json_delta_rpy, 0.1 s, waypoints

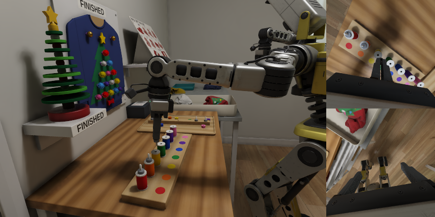R 306 -151 245, 0 0 -100, 0 -100 0, 110. L 178 708 122, 6 10 -99, 88 -48 0, 5. Base. Camera -279 989 356, 80 -54 -27, -58 -82 -5

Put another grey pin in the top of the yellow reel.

{"right": {"position": {"x": -0.6, "y": -0.8, "z": 0.4}}, "left": {"position": {"x": -4.2, "y": 7.9, "z": -8.0}, "rotation": {"roll": 0.4, "pitch": 0.1, "yaw": 0.0}, "grip": 0.00}, "base": {"forward": 0.3, "left": 0.0, "turn_left": 0.0}}
